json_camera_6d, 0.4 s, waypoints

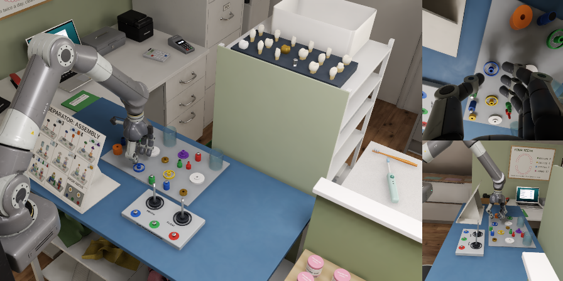R -280 52 1811, -4 77 63, 33 -59 74, 34, tips 0 -30 176, 30 28 178, 0 28 178, -30 28 178. Base. Camera 1274, 4 -78 -63
{"arm": {"position": [-0.280, 0.052, 1.811], "rotation": [-0.943, -0.242, 0.229, 0.330, -0.588, 0.739], "gripper": 0.034, "thumb": [0.000, -0.030, 0.176], "index": [0.030, 0.028, 0.178], "middle": [0.000, 0.028, 0.178], "ring": [-0.030, 0.028, 0.178]}, "base": [0.000, 0.000, 0.000]}

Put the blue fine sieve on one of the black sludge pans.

{"arm": {"position": [-0.279, 0.089, 1.832], "rotation": [-0.943, -0.240, 0.230, 0.330, -0.585, 0.741], "gripper": 0.034, "thumb": [0.000, -0.030, 0.176], "index": [0.030, 0.027, 0.178], "middle": [0.000, 0.028, 0.178], "ring": [-0.030, 0.027, 0.178]}, "base": [0.000, 0.000, 0.000]}
